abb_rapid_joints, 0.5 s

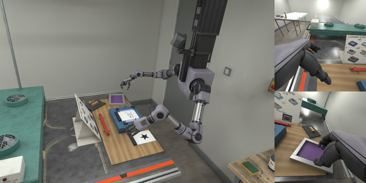R joints 2 59 92 68 -48 10, 520 -543 169, 13 26 -96, 99 -11 11, 43, tips 15 18 125, 23 76 126, 5 76 126, -11 40 66, -27 37 59. L joints 16 38 120 38 -78 64, 559 351 308, 30 -54 -79, -87 -50 1, 96, tips 15 12 123, 26 -105 124, 5 -106 125, -16 -106 122, -40 -102 103. Torso joints 549. Base. Camera 752 1376 1095, -17 -88 -44, -99 16 7
T_ROB_R: MoveAbsJ [2.0,59.3,92.4,68.2,-48.2,9.9], vmax, fine, tool0;
T_ROB_R: g_MoveTo 42.7;
T_ROB_R: Set_thumb [15.1,18.1,124.6];
T_ROB_R: Set_index [23.1,75.8,125.7];
T_ROB_R: Set_middle [5.0,75.8,125.5];
T_ROB_R: Set_ring [-11.3,39.9,65.6];
T_ROB_R: Set_little [-27.0,37.4,59.3];
T_ROB_L: MoveAbsJ [15.7,38.1,120.5,38.2,-78.4,63.6], vmax, fine, tool0;
T_ROB_L: g_MoveTo 96.0;
T_ROB_L: Set_thumb [15.0,12.0,123.1];
T_ROB_L: Set_index [25.9,-105.4,124.4];
T_ROB_L: Set_middle [5.0,-106.2,125.3];
T_ROB_L: Set_ring [-16.1,-106.4,121.7];
T_ROB_L: Set_little [-39.7,-102.0,103.2];
Set_torso [549.3];
Set_base [0.0,0.0,0.0];

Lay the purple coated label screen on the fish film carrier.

T_ROB_R: MoveAbsJ [10.4,48.8,70.8,84.8,-46.5,-22.6], vmax, fine, tool0;
T_ROB_R: g_MoveTo 42.6;
T_ROB_R: Set_thumb [15.1,17.8,124.5];
T_ROB_R: Set_index [23.5,76.0,125.7];
T_ROB_R: Set_middle [5.0,76.5,125.5];
T_ROB_R: Set_ring [-11.3,39.9,65.7];
T_ROB_R: Set_little [-27.0,37.4,59.4];
T_ROB_L: MoveAbsJ [15.8,38.0,120.4,38.1,-78.5,63.6], vmax, fine, tool0;
T_ROB_L: Set_thumb [15.0,11.9,123.1];
